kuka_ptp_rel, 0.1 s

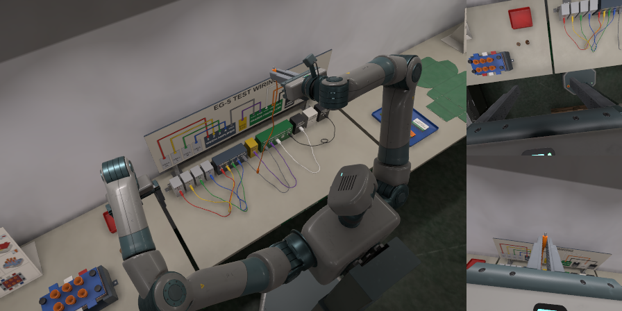R joints 150 17 -78 99 86 -101 82, 492 -10 811, 91 0 -41, 0 -100 -1, 10. L joints 0 125 17 91 127 -103 11, 428 551 543, 0 0 -100, 0 -100 0, 128. Torso joints 786. Base. Camera -134 508 1513, 50 -28 -82, -53 -85 -4

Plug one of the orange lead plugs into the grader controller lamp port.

R: PTP_REL {A1 -0.48, A2 3.48, A3 0.37, A4 2.24, A5 1.08, A6 -0.21, A7 -1.10}
R: GRIP(0.0)
